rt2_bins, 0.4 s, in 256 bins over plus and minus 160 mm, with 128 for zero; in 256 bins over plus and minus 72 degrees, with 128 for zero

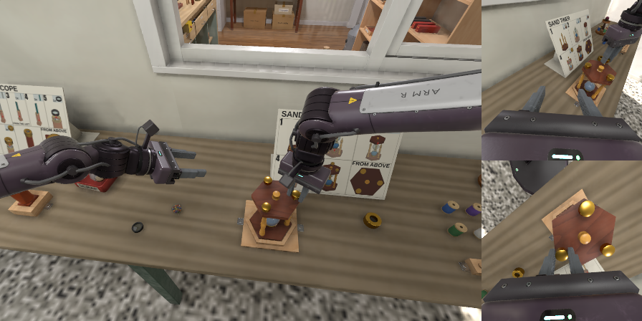R 497 -105 1013, 0 0 -100, 50 87 0, 24. L 527 174 1072, 48 -70 -53, -82 -58 1, 64. Base. Head 6 47. Camera 136 10 1523, 68 7 -73, 10 -99 0

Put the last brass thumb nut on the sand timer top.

0 128 128 126 128 128 128 220 128 128 128 128 128 128 106 128 128 128 128 128
